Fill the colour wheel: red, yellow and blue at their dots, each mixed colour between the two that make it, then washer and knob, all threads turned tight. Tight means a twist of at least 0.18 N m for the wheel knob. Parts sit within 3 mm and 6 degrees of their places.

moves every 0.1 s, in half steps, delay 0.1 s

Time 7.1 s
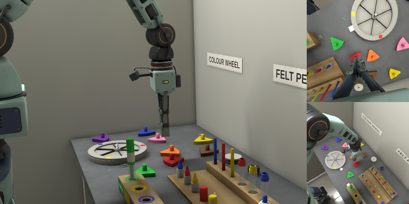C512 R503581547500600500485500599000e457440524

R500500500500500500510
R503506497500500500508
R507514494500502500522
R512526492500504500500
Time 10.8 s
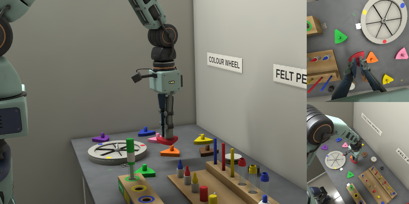C512 R504581548500600500455500589011e459441522

R473500524500422500500
R473500524499422502500
R473500524499422502500
R472500526502422501500
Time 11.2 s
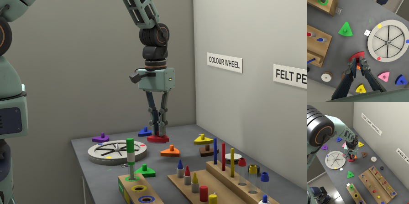C512 R498581553500600499412500548011e459440520

R472500526502422501500
R473500524500422500500
R473502524500422500500
R473500524502422501500
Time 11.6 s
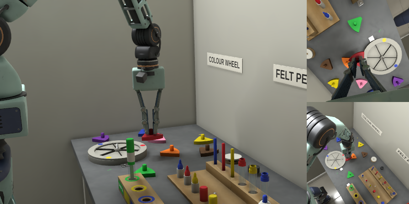C512 R492581559500600500401500490011e460440518

R473500524502424501500
R471500523500422500500
R473500524500424500500
R473500524500422500500
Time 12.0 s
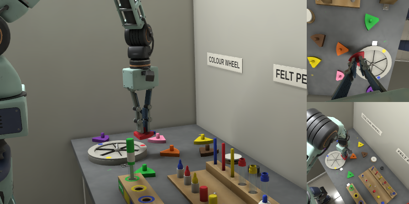C512 R486581564500600500423500436011e462441517

R473500524502422501500
R473500524502424501500
R473502524500428500500
R477506521500436500500
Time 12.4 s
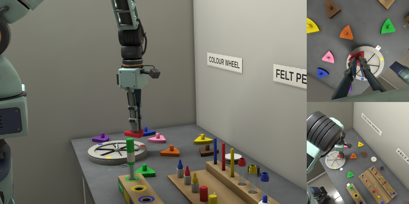C512 R480581569499600500472500404011e464443516

R483512515500452500500
R493516508502472501500
R496512505
R499506502500498500500
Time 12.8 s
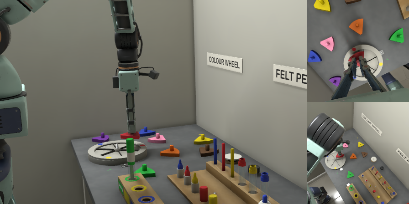C512 R477584572499600500502500400011e466446517

R500500500
hold
R501500498
R501510498
R499522497
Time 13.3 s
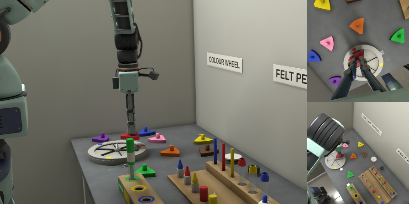C512 R477584572499600500503500400011e467447517

R500532500
R500534500
R500530500
R500520500
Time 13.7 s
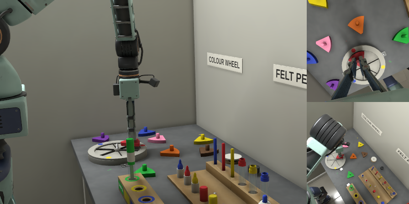C512 R477591572499600500503500400011e469451520

R500510500
hold
R500500500
hold
R501500498498500499518
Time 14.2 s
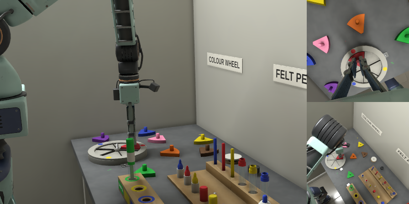C512 R477594572499600500503500400011e469452522

hold
R500500500500500500500
hold
hold
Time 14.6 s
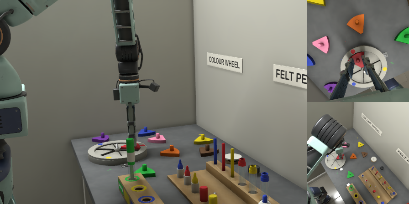C512 R477594572500600499503499400029e469452522

hold
R500486500
R504472501500502500500
R522464509500508500500
R547464517500518500500
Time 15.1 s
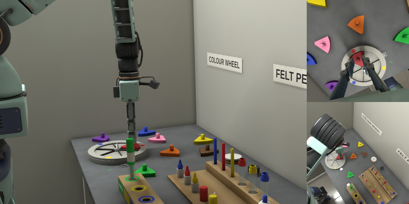C512 R478590572500600499502499400029e468450520

R574476525500528500500
R589492530500534500500
R596500534500536500500
R596500534500538500500
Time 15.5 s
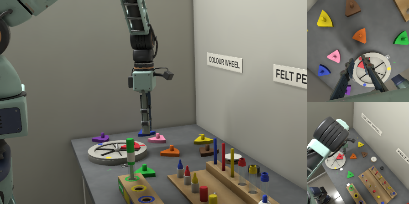C512 R492585577500600499483499401029e471453519

R596500534501538498500
R596502534501536498500
R598502535501536498500
R596502534501536498500
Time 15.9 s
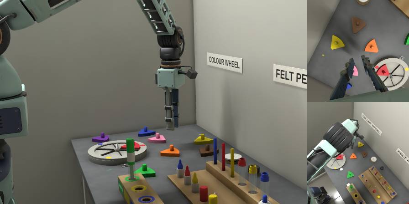C512 R513585584499600499456499410029e477465523

R589506531501534496500
R579514528501530496500
R555520520501520498500
R529524509501510498500
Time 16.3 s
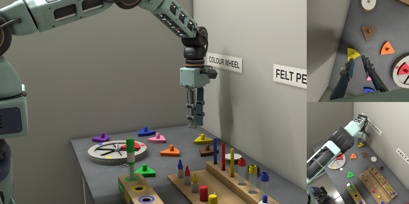C512 R532587591499600500435499424029e480481531

R509514504501504496500
hold
hold
hold
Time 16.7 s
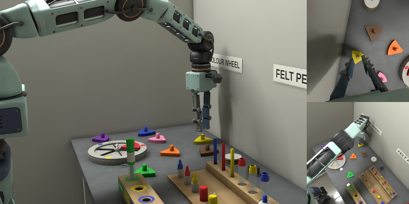C512 R536590592500600500431500427029e480486533

R501506498
R500516500
R500526500
R499530502
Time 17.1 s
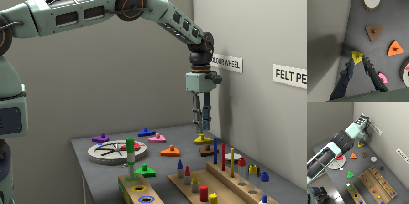C512 R536592592500600500431500427029e480487533

R500526500
R500518500
R500510500
hold
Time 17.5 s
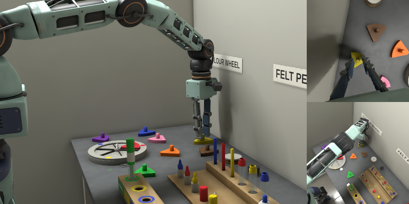C512 R536597592500600500431500427029e480491534

hold
R500500500500500500470
hold
hold
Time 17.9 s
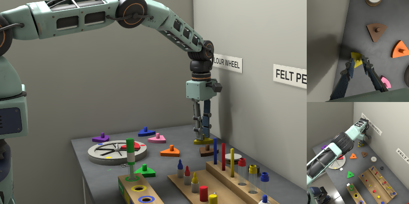C512 R536597592500600500431500427023e480491534

hold
hold
hold
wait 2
R500486500
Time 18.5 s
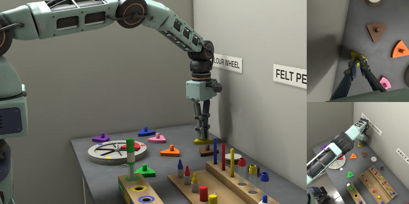C512 R536598592500600500431500427011e480491534

R498470499
R496444499
R487428495500502500500
R457438478499506502500
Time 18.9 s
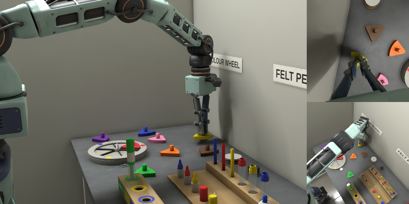C512 R536591592500600500431500427011e480486533

R426462464499510502500e486404455
R408484454499512502500
R404494450499512502500
R404500450499512502500
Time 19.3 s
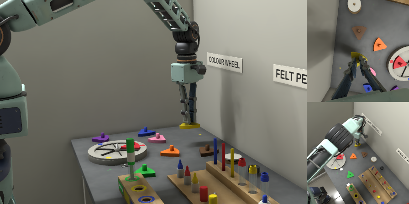C512 R522582585501600501426501432011e476466525

R403500452499512502500
R405502453499512504500
R403502452499512504500
R403500452499512502500
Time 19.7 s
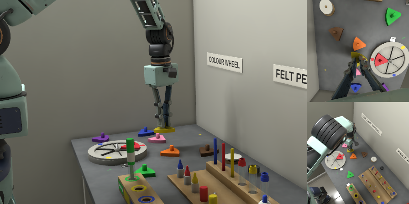C512 R501582575501600501420501439011e468450520

R405500453497512501500
R405500451497512501500
R407502452499512502500
R412506456499512502500
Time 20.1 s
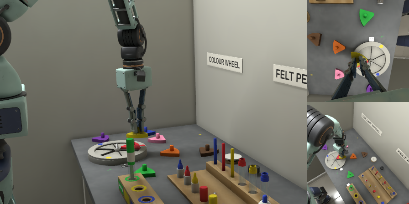C512 R480582564501600500415501447011e458439520

R424512463499510502500
R451518476499506502500
R475522488
hold
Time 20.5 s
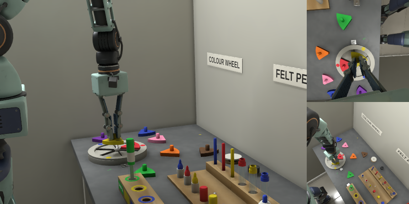C512 R463584556501600501411501454011e450434522

R498504499
hold
hold
R500510500
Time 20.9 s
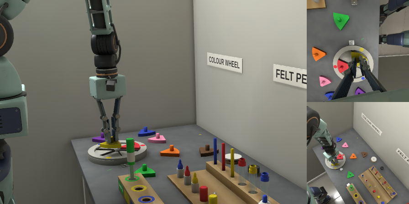C512 R462586556500600500411500454011e450435524

R498520499500502500500
R498528499
R499528502
R500524500
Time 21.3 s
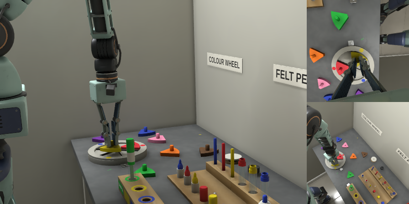C512 R462590556500600500411500455011e452437527

R500516500
R500508500
hold
hold
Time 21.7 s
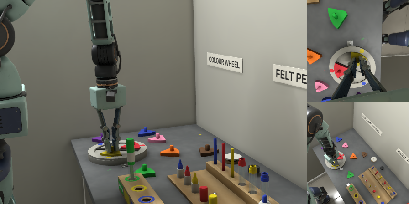C512 R462593556500600501411500455011e453440530

R500500500499500502518
hold
R500500500500500500500
hold
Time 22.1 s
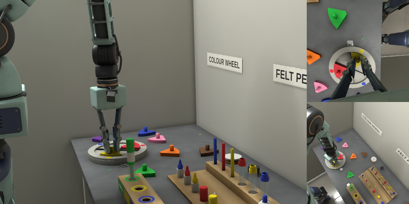C512 R462594556499600500411500455024e453440530

hold
hold
R500488500
R501476503
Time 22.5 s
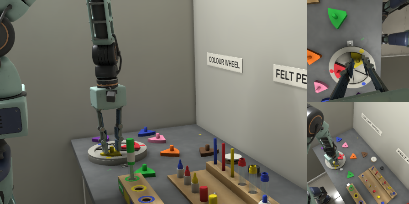C512 R462594556500600500411500455029e453440530

R508464518
R516460541500502500500
R524474568500506500500
R531492588500508500500
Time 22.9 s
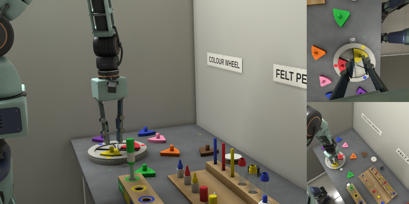C512 R464586560500600500411500455029e452437526

R534500598500508500500
R534500598502508501500
R535500596502508501500
R535500596503506499500
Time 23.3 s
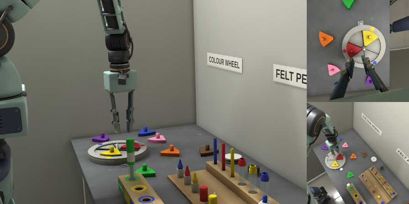C512 R471585580499600500408500461029e455444532

R535500596503506499500
R535500596503508499500
R535502594503508499500
R535502596503508499500
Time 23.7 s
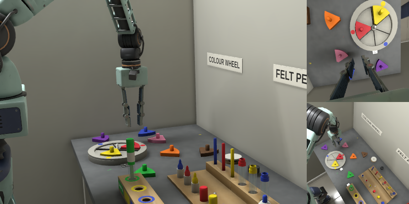C512 R479585601499600501406499466029e459454542

R531508588503508499500
R527516573503506499500
R518520546
R511520522
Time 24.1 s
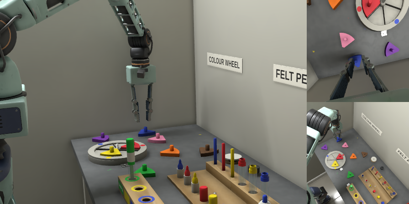C512 R486587620499600501404499471029e459468552

R503512508
hold
hold
hold
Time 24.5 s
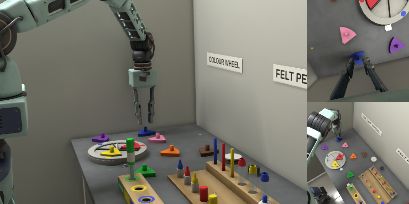C512 R487590623499600502404500471029e460472554

R501508503
R500516504
R498526506
R498530506
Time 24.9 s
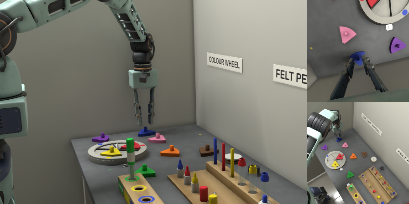C512 R487592624499600502404500471029e460474555

R499528504
R499518502
R500510500
hold
